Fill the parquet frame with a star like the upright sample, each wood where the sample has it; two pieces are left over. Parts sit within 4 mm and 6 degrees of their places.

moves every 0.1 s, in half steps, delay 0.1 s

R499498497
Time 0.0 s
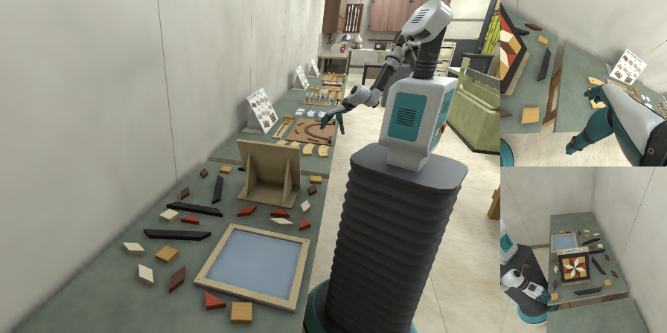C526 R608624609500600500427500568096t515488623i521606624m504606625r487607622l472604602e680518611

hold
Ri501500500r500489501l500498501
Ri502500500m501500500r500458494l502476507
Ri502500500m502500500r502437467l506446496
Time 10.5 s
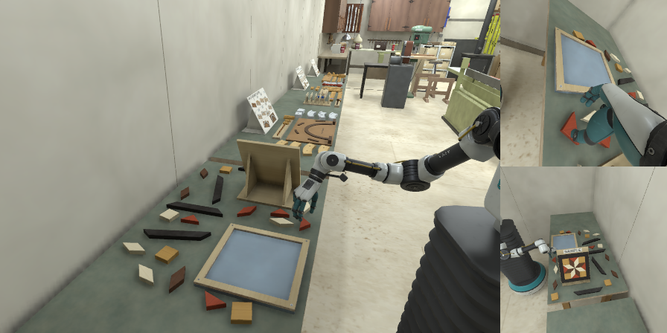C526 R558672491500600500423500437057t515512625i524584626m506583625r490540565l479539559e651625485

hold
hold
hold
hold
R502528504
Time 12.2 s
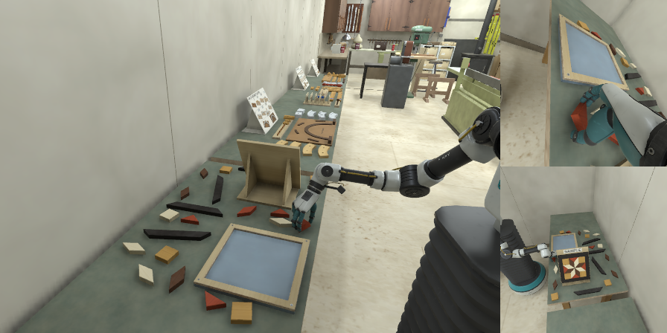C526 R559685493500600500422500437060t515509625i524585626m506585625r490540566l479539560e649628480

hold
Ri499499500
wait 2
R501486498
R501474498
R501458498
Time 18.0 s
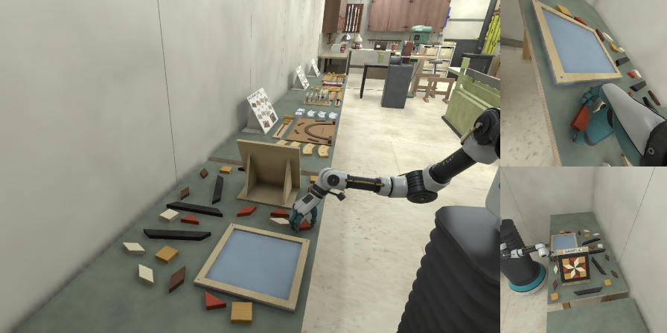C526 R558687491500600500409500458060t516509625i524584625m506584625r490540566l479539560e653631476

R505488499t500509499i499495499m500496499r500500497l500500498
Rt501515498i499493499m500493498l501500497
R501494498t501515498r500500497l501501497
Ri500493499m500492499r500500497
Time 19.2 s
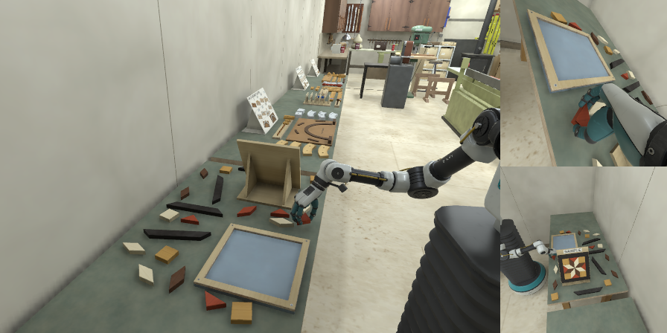C526 R558678491500600500408500460038t515521624i524572625m505576626r491541557l479541552e656629480

R453462470500538500500t500511499
R451478469501540498500m501492498r499501499l500501499
R453490470501540498500t500509499i499497500m501493498r500501499
R454496471500540500500t500508498i499499499m501494498
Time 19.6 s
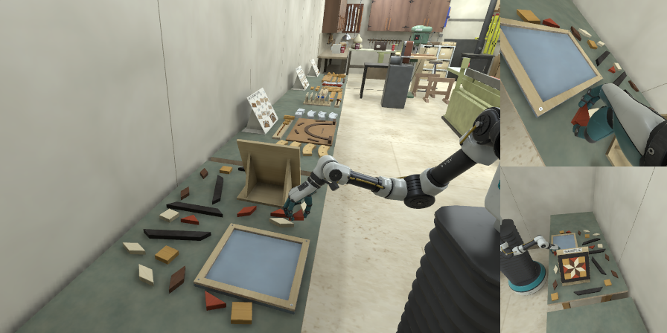C526 R549670485501600499401501487039t515520625i524572625m505576626r490542556l478542551e649634472

R453498470502540501500t500505499i499500500m501495499r500501500
R454500468502540501500t500504499r500500501l501499501
R454500468502540501500t500506499i499499500m501494498r500500502
R454500471502538501500t500508499i499498500m501493498r500500501
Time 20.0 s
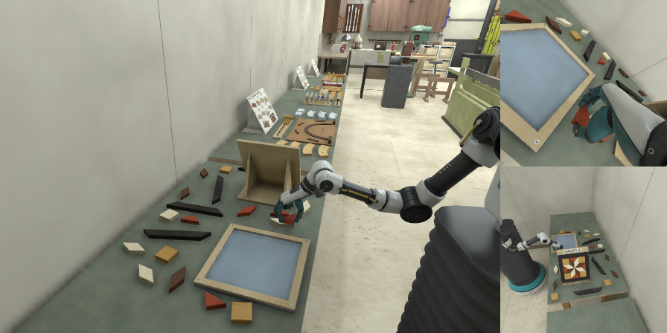C526 R539670479500600499401500514040t515520624i524572625m506576626r490542557l478541552e639638457

R454500471501538498500r500501499
R453502470501540498500t500509498l500501499
R454504468502540501500
R456504469502540501500t500508499
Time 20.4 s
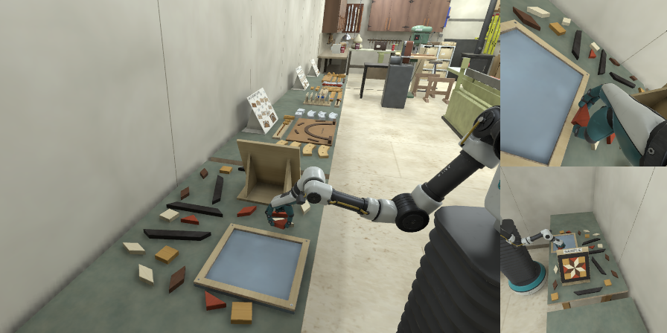C526 R530671474501600499409501540039t515520624i524572625m506576625r490543556l478542551e629637444

R456504469502540501500
R454504471502540501500
R454508468502538501500t501509499
R454508471500538500500t501507499
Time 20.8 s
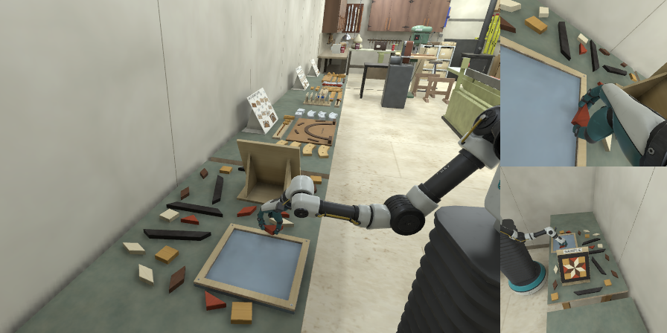C526 R521673468500600499423501564039t515520624i524572625m506576625r490543556l478542551e619632434

R462506473500532500500m501494499
R473502482502524501500t500506499
R487500487502514501500t500505499i499499500m501495499r500500501l500499501
R494498494r500499501
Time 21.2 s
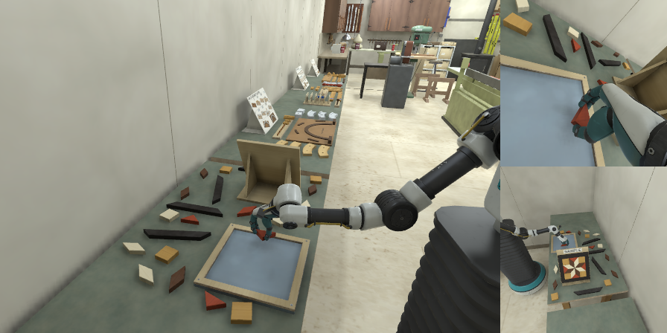C526 R514674464500600500437501578039t515520624i524572626m506576626r490543556l478542551e609625429

R499498497500502500500
Rt500506499l501500501
hold
Rt500507499m501494498
hold
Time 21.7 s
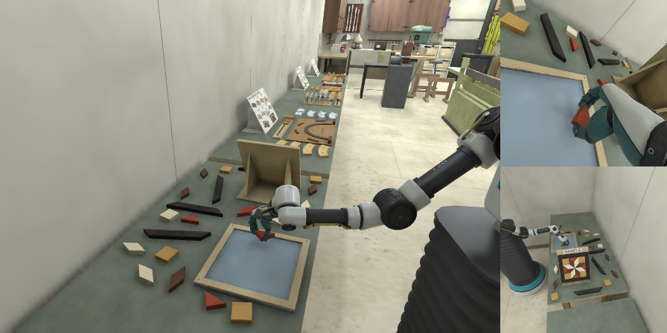C526 R513675463500600500438500579040t515520624i524572626m506576625r490542557l479541553e608623429

Rl500500499
hold
Rt501508499r500501499
Ri498498499
hold
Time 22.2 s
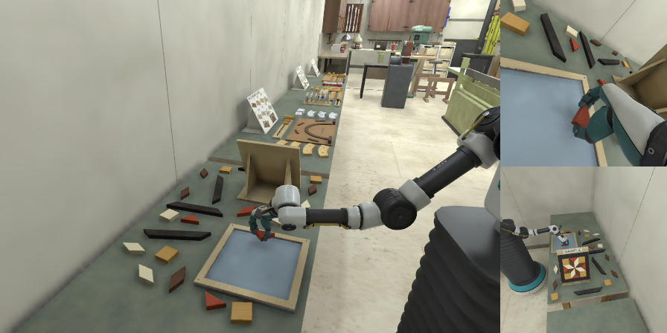C526 R513675463500600500438500579039t515520624i524572626m506576625r490542557l478541552e608623429

hold
R504494498t500509499m501493499
Rt500510498i499497499m501492498l500501499
Rt500511498r499500499
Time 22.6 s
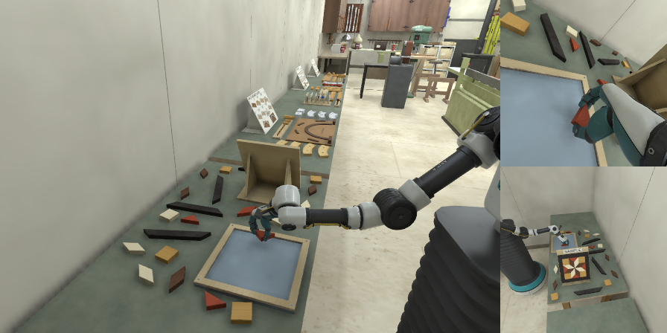C526 R513675464500600500438500579039t515520624i524572625m506576625r490543557l478541552e608623429

Rt500510498m501493498
hold
hold
R503498495506500494500t501511498m501492498
R503502490514500488500
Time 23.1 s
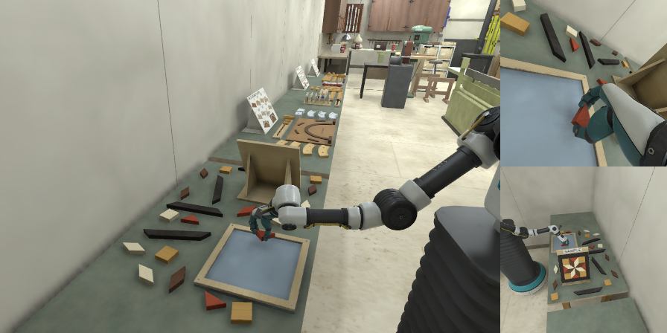C526 R513674463500600500438501579039t515520624i524572625m506576625r489543556l478542551e608623429

R503510490
R503518495
R503526499501502498500
R502528501
